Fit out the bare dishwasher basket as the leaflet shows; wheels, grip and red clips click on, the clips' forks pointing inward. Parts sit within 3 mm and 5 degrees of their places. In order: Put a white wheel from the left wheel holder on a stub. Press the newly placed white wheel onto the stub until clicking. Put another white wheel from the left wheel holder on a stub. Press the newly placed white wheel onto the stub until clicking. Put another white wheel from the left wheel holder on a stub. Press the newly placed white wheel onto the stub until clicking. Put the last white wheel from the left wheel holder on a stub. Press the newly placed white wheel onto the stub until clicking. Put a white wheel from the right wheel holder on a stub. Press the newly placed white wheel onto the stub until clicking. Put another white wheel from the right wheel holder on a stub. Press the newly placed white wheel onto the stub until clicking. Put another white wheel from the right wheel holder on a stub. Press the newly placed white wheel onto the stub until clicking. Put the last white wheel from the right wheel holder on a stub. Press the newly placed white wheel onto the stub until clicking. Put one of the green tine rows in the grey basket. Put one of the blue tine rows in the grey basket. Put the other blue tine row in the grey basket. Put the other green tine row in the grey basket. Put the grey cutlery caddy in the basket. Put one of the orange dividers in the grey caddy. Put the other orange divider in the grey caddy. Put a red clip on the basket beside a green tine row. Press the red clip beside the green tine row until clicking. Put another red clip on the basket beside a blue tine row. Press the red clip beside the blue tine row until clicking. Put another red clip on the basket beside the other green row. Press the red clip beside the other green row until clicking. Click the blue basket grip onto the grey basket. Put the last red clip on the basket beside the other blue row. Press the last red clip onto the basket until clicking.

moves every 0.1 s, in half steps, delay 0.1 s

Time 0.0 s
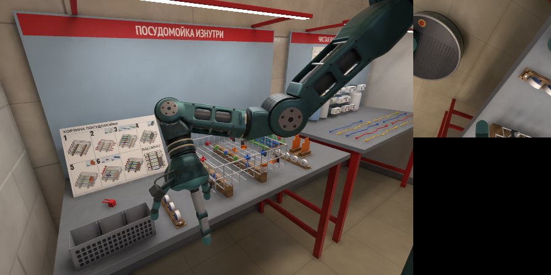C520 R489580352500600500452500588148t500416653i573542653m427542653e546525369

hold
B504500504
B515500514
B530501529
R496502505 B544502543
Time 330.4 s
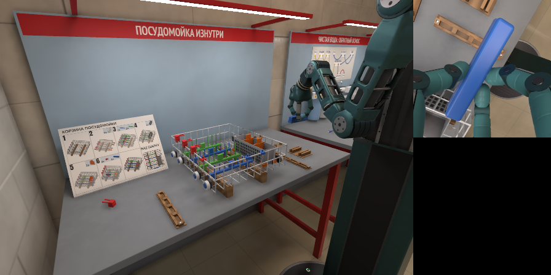C520 R606558482516597518548508413016t500476653i511506649m489506649e610544403

Ri493486493m508485492 B565501508
Ri493486493m508485492 B568502507
Ri493486493m508485492 B569502507
Ri493486493m508485492 B568502505
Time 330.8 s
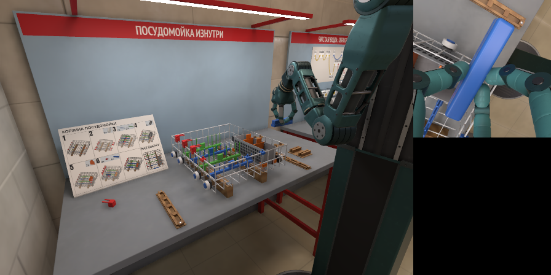C520 R581558468516597518549509413016t500476653i511506649m489506649e585544389

Ri493486493m507485492 B565502503
Ri493486493m507485492 B561502503
Ri493486493m507485492 B554502501
Ri493486493m507485492 B547502499
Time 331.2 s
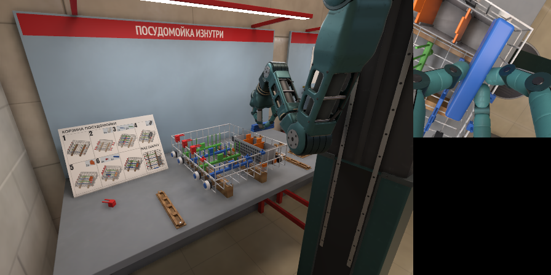C520 R556558455516597519550509414016t500476653i511506649m489506649e562544376

Ri493486493m507485492 B538502498
Ri493486493m507485492 B528502497
Ri493486493m507485492 B516502497
Ri493486493m507485492
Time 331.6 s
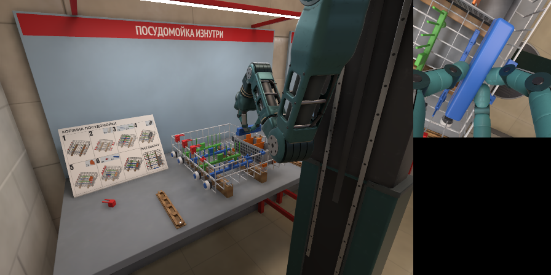C520 R543558447516597519550508414016t500476653i511506649m489506649e551544370

Ri493486493m507485492
Rt500529485i494486493m507485492
Ri494486493m507485492
Ri494486493m507485493
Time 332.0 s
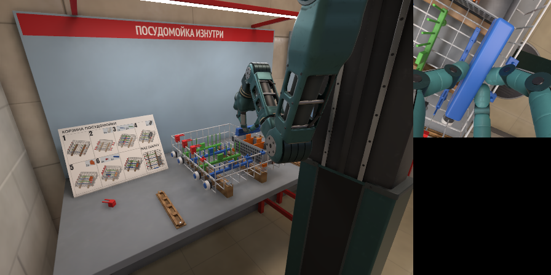C520 R545558448516597518550508414016t500476653i511506649m489506649e552544370

Ri494486493m507485493
Ri494486493m507485493
Ri494486493m507485492
Ri494486493m507485492
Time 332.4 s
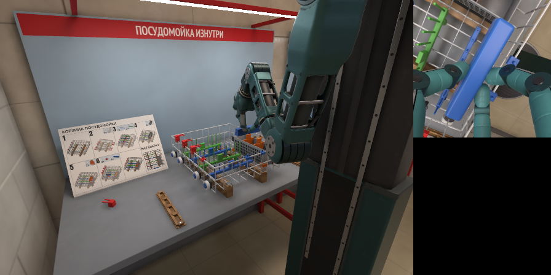C520 R543558447516597519550508414016t500476653i511506649m489506649e551544370

Ri494486493m507485492
Ri494486493m507485493 B500500500
R502510484i494486493m507485493
R508526466i494486493m507485493
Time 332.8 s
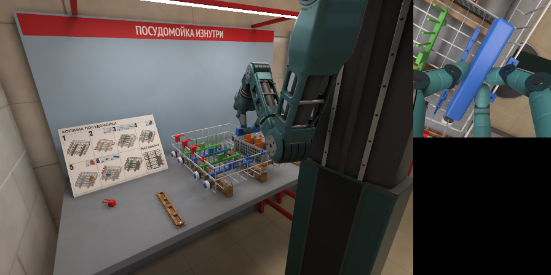C520 R544558447516597519550509414016t500476653i511506649m489506649e552545369

R516540449i494486493m507485493
R519546442502498501500i494486493m507485493
R518544443i494485494m507485493
R513536454i494485494m507485493
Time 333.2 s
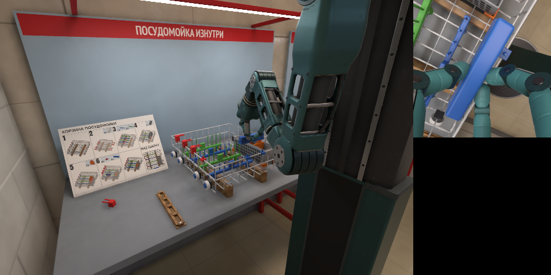C520 R547567437515597519551509414016t500476653i511506649m489506649e554547353

R506520472i494485494m507485493
R503508490i494485493m507485493
Ri494485493m507485493
Ri494485493m507485493
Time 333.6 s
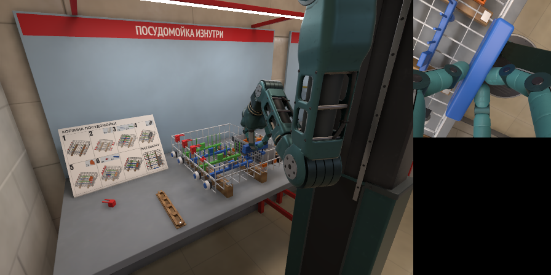C520 R548570432515597520551509414016t500476653i510506649m489506649e555547347

Ri494485493m507485493
R500502500i494485493m507485493
R498506499497502500500i494485493m507485493
R498508499i494485493m507485493
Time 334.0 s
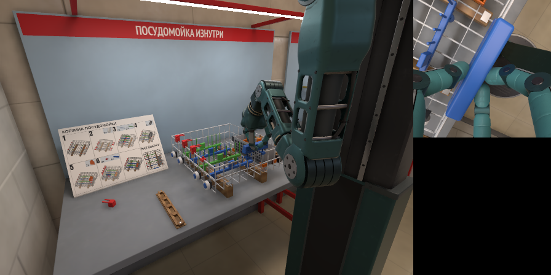C520 R548571432515597519551509414016t500476653i510506649m489506649e555547347

R500508500i494485493m507485493
R500508500i494485493m507485492
R500506500i494485493m507485492
R501506498i494485493m507485493
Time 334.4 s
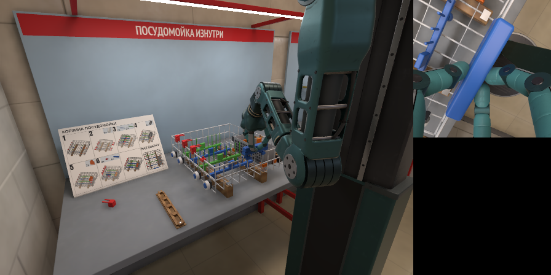C520 R548573432515597518550508414016t500476653i510506649m489506649e555547347

R501506498i494485493m507485493
R500506500i494485493m507485493
Ri494485493m507485492
Ri494485493m507485492
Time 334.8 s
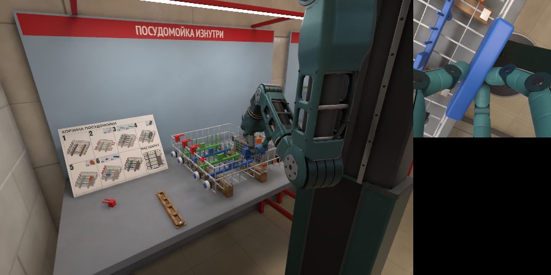C520 R548574432515597518550508414016t500476653i510506649m489506649e555547346

Ri494485493m507485492
Rt500535479i493484492m508484491
Rt500545467i478478478m523478477
R500500500t500550458i470474467m531474466
R500502500t500549459i469474466m531474465
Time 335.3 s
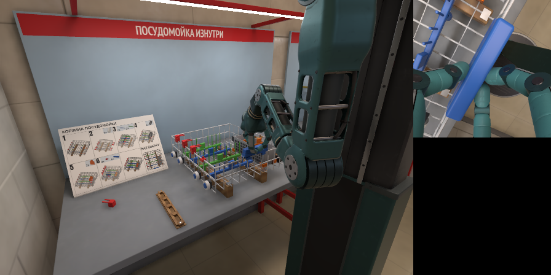C520 R548574432515597518550508414015t500476653i510506649m490506649e555547346

Rt500547464i470475467m530475466
R498502503i475476471m526476470
R498504503i476476472m525476471
R498508503i476476472m525476471
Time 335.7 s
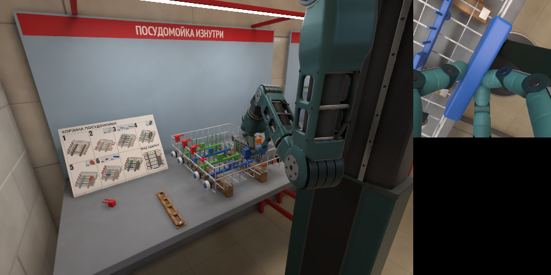C520 R549574431515597518550508414012t500474652i507504647m493504647e555547346

R498518503i476476472m525476471
R499522502i477476473m524476471
R500528503i478477474m524476472
R499532504i479477476m522477474
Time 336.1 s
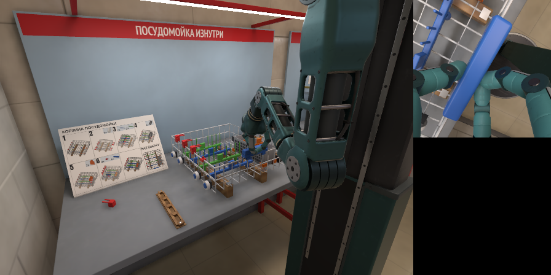C520 R549575431515597519550509414011t500473652i505503645m494503646e555547345

R498534506t500549468i469482466m532482465
R498534506
hold
Ri469482468m531482467
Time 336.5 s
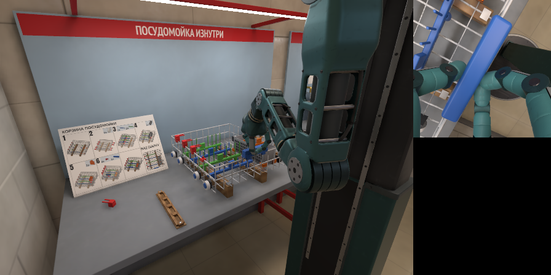C520 R549576431515597521550511414010t500472651i505503644m495503645e555547344

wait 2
R498524506
R498512506
R498504506
R498496506m531482466
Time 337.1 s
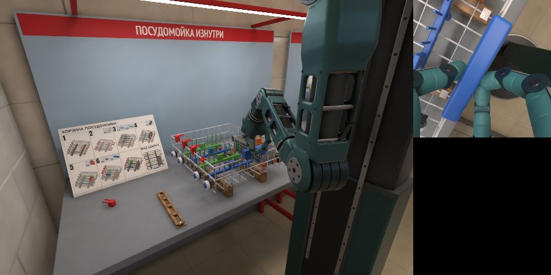C520 R549576431515597519550509414010t500472651i505503645m495503645e555547345

R498494506i469482467
Ri469482466m531482465
hold
hold
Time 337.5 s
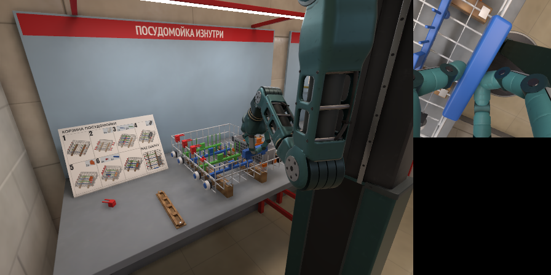C520 R549575431515597517550508414010t500472652i505503645m495503646e555547345

Rt500535483i478487479m523487479
Rt500509497i494496496m506496496
Rt500499500i501500500m499500500
Rt500498500m499501500
Rt500498500i501501500m499501500
Rt500498500i501501500m499501500
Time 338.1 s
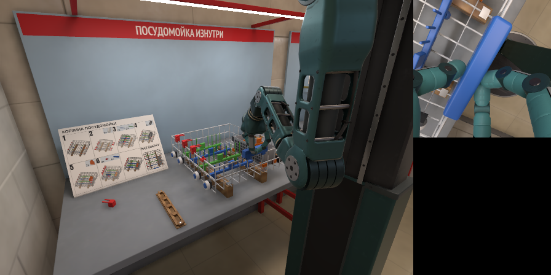C520 R549575431515597518550508414015t500470652i507504646m492504647e555547346

Rt500494500i510506502m490506502
Ri519511505m481511504
Rt500497500i523513505m478513504
Rt500501500i514508504m486508503
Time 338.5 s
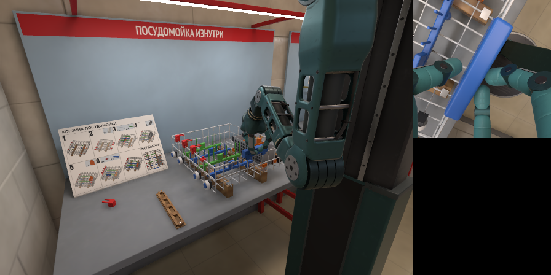C520 R548575432515597518550508414036t500465652i518511649m481511650e555547346

R500492500t500503500i505503502m495503502
R501470498t500504500
R498452496500496500500i498499501m502499501
R491450488498484499500t500501500i498499500m502499500
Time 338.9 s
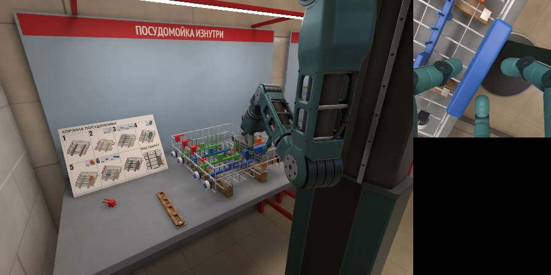C520 R548571431515597518550508414048t500468652i528516652m472516652e555547348

R483460479497474498500t500514496i482489493m518490493
R473476469496466495500t500502500i498499500m502499500
R468488463496462495500t500511496i486492494m514492494
R464496458496462495500t500495502i508505503m493504503
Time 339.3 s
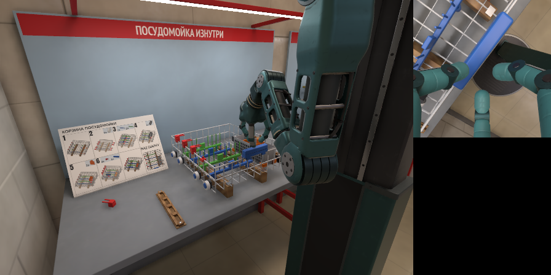C520 R544564427514597520567505426030t500475651i519511650m481511650e555547348

R463502456497462498500t500496502
R460508454497462498500
R461512452495462496500
R459514451495462496500
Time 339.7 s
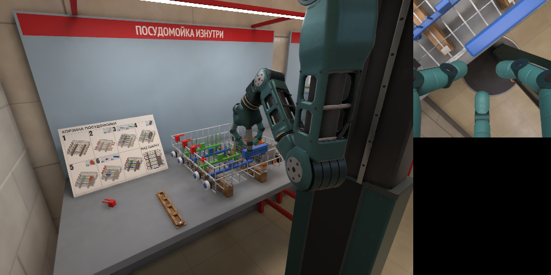C520 R536564417511597521585502447040t500471652i525514652m476514652e556547342

R458516453495462496500
R457520452495462496500
R458522453494462498500
R458524453494462498500
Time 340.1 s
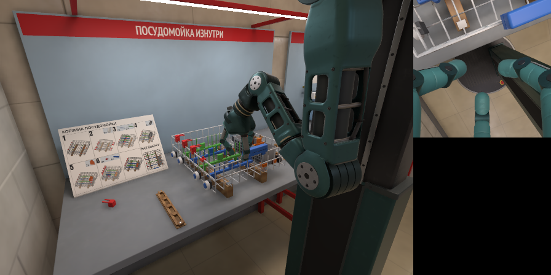C520 R527568407509597521596497472042t500471653i525515652m475514652e559546337

R458524453494462498500
R457524454496462499500
R457526454496462499500
R458528453494462498500
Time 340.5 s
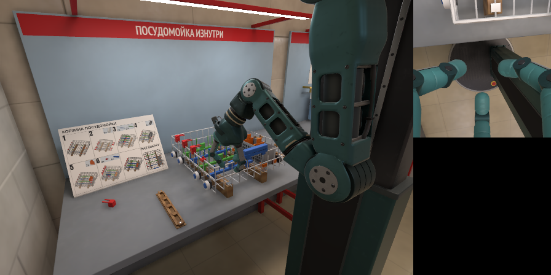C520 R518573397505598520600495500042t500471653i525515652m475514652e563545335

R458526453494462498500
R458526456494464498500
R458526456495464496500
R458526456494462498500
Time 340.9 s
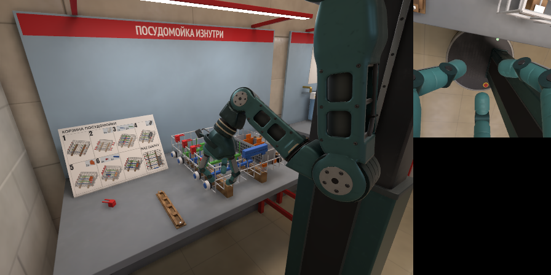C520 R509579387502599517596493527042t500471653i525515652m475514652e566545337

R458528456494462498500
R458528453494462498500
R458528453494462498500
R460526454496462499500
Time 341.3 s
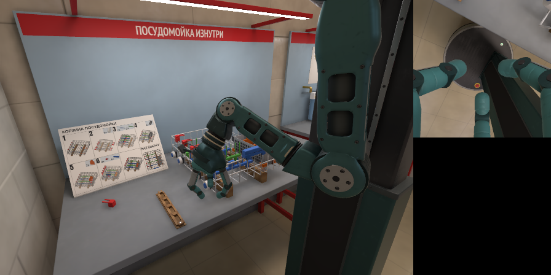C520 R500585378500599514584492553042t500471653i525515652m475514652e565546342

R460528454494462498500
R460528454494462498500
R460528454494462498500
R458526456494462498500
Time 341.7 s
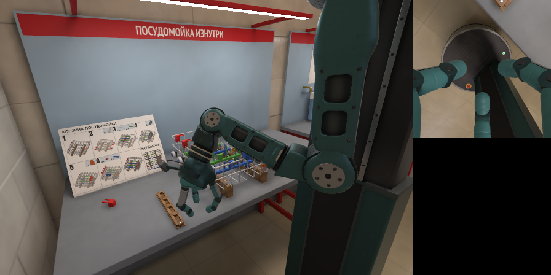C520 R492591368499599510566493574042t500471653i525515652m475514652e561547346

R458526453494462498500
R458526453494462498500
R460528454494462498500
R460526454494462498500
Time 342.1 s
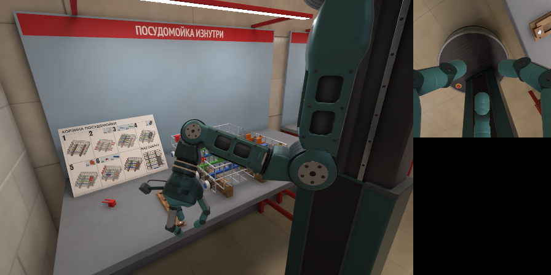C520 R483596358499600506543495590042t500471653i525515652m475514652e552547350

R460526454494462498500
R460526454494462498500
R461524455494464498500
R468520460496468499500
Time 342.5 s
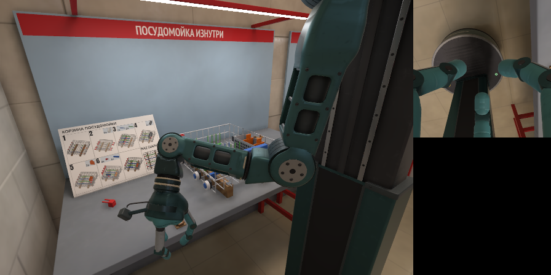C520 R474602348500600503516498599042t500471653i525515652m475514652e541546351

R476516469496476499500
R488508483497488500500
hold
hold
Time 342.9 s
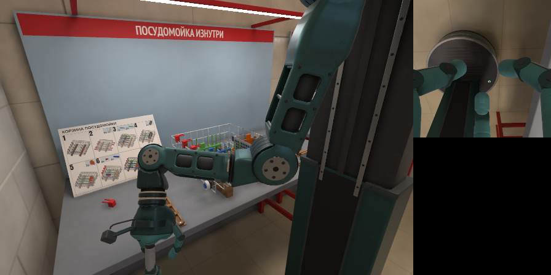C520 R470605342500600500502500600042t500471653i525515652m475514652e536545351

hold
hold
B501500498
B505500489
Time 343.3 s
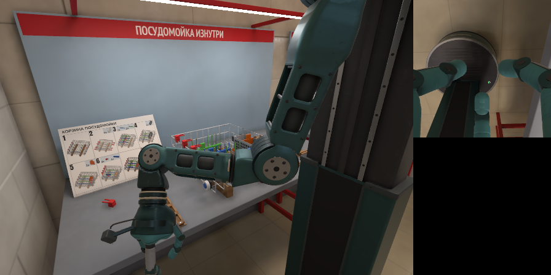C520 R470605342500600500502500600042t500471653i525515652m475514652e536545351

B511500473
R497502500 B517499456
R494502501 B523499442
B527498433
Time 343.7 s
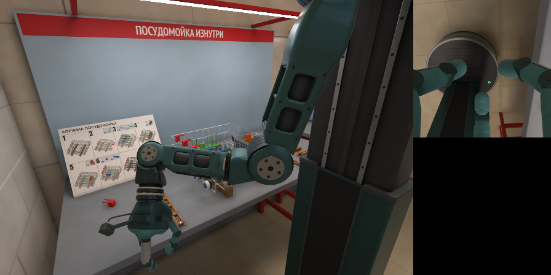C520 R465605349499600500511500599042t500471653i525515652m475514652e530545353

B529498429
R499500502 B530498428
B528498433
B525498440
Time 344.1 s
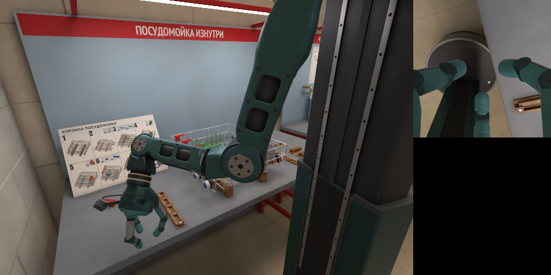C520 R453605367500600500531500595042t500471653i525515652m475514652e518545357

R502500501 B519499453
B513499469
R502500499 B506500485
B507500492
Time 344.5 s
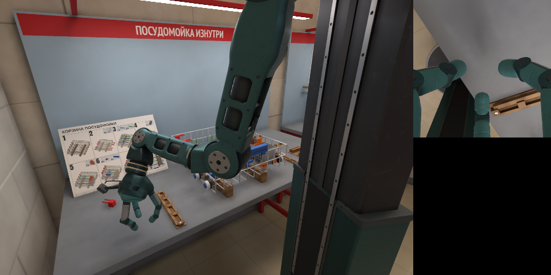C520 R449605378500600500543500590042t500471653i525515652m475514652e513545359

R503498497 B516499487
B531499473
R492504500 B544498462
B554498454
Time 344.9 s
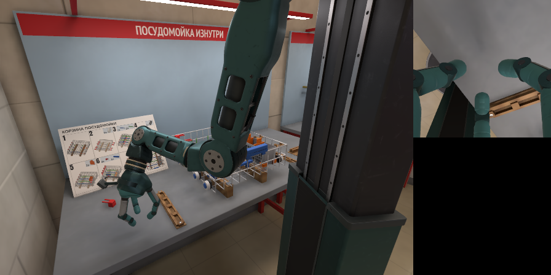C520 R443604383499600500548500588042t500471653i525515652m475514652e502545361

B560497448
B563497445
R504498502 B562497445
B558497450
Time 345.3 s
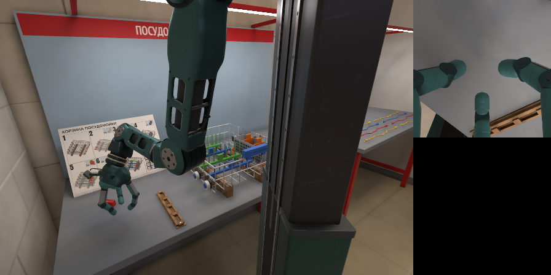C520 R422605398500600500561500579042t500471653i525515652m475514652e478545368

B551497455
B540498465
B527499478
B513499491
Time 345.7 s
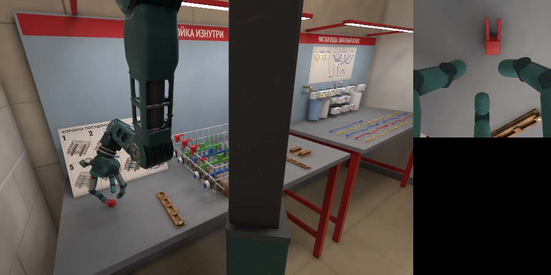C520 R409605413500600500570500571042t500471653i525515652m475514652e463545375

R508496495
hold
hold
hold
